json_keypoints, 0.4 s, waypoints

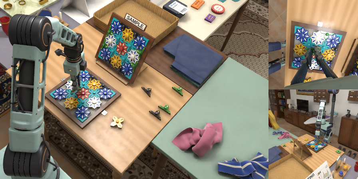R 436 260 85, 0 0 -100, 90 44 0, 13. Base. Camera -65 -393 1142, 50 33 -80, 65 -76 9
{"arm": {"points": [436.3, 259.9, 205.1, 421.5, 252.7, 85.1, 450.8, 267.1, 85.1]}, "base": [0.0, 0.0, 0.000]}

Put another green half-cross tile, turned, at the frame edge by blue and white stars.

{"arm": {"points": [412.6, 327.9, 193.8, 399.4, 325.5, 73.7, 426.4, 331.8, 73.8]}, "base": [-0.1, 0.1, 0.000]}
